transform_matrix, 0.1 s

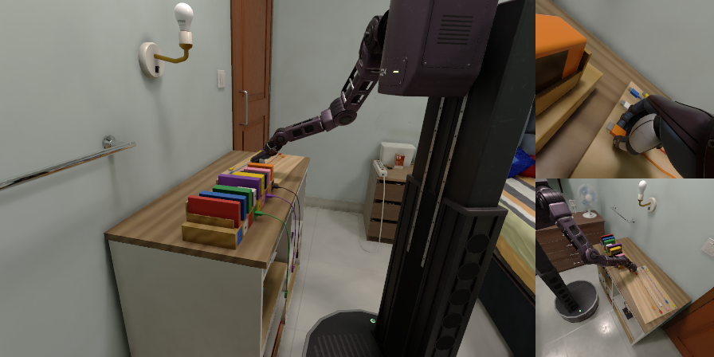R 408 -480 804, 2 4 -100, 90 -44 0, 11, tips 13 29 104, 20 53 105, 6 53 105, -8 34 50, -18 34 45. Base. Camera 469 680 1214, -9 -93 -34, -100 8 3
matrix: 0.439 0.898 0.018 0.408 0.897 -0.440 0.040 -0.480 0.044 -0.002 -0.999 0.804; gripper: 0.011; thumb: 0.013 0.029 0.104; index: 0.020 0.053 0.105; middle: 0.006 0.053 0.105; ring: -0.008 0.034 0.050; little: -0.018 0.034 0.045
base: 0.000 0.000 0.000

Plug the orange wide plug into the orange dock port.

matrix: 0.439 0.898 0.017 0.408 0.897 -0.439 0.041 -0.480 0.044 -0.003 -0.999 0.810; gripper: 0.000; thumb: 0.015 0.047 0.097; index: 0.019 0.043 0.102; middle: 0.005 0.043 0.101; ring: -0.008 0.035 0.048; little: -0.018 0.035 0.043
